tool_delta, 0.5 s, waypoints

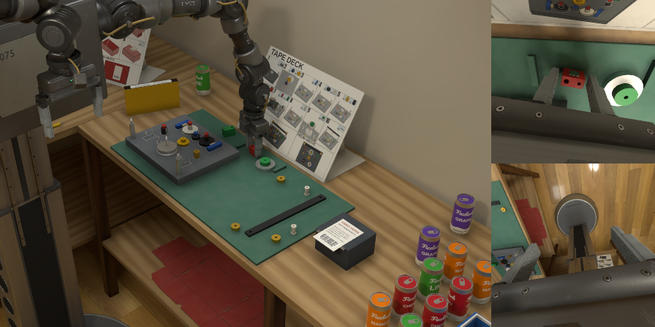R -361 801 1311, 0 100 0, -72 0 -70, 110. L 23 1304 1961, -1 100 0, 49 0 -87, 44. Base. Camera 1335, 0 57 82, 100 0 0

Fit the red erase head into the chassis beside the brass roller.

R500500500 L500500499500500500456 B500500500
